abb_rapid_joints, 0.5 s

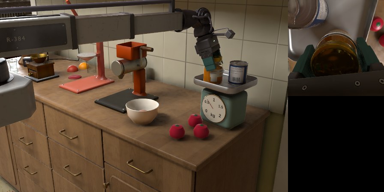R joints 15 175 183 -19 -80 64, 796 -266 239, 8 -36 -93, -98 -22 0, 69. Torso joints 849. Camera -239 -869 554, 68 64 -35, 68 -73 -1
MoveAbsJ [15.3,174.7,182.6,-19.5,-80.0,63.8], vmax, fine, tool0;
g_MoveTo 69.3;
Set_torso [848.8];

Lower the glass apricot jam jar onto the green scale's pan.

g_MoveTo 88.3;
Set_torso [847.6];
